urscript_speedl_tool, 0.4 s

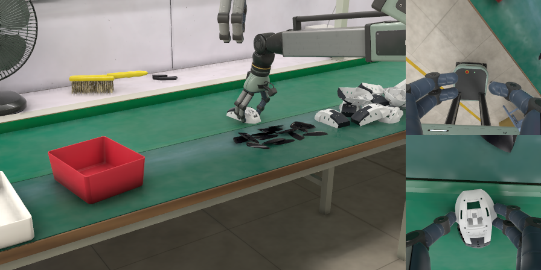R 150 536 1575, -15 97 18, -79 -1 -62, 53, tips 0 -34 145, 12 38 146, -12 35 147. L 59 178 943, 0 100 0, 22 0 98, 41, tips 0 30 130, 12 -29 130, -12 -29 130. Camera 1306, 0 36 93, 100 1 0

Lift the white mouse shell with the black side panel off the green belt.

speedl(in_tool([-0.016, 0.003, -0.061, -0.01, 0.00, 0.07]), a=5) # right
rq_move(181) # right
set_thumb([0.000, 0.005, -0.001]) # right
set_index([0.000, -0.005, -0.002]) # right
set_middle([0.000, -0.006, -0.001]) # right
speedl(in_tool([0.005, 0.018, 0.017, -0.04, 0.05, 0.00]), a=5) # left
rq_move(172) # left
set_thumb([0.000, 0.000, 0.000]) # left
set_index([0.000, 0.000, 0.000]) # left
set_middle([0.000, 0.000, 0.000]) # left
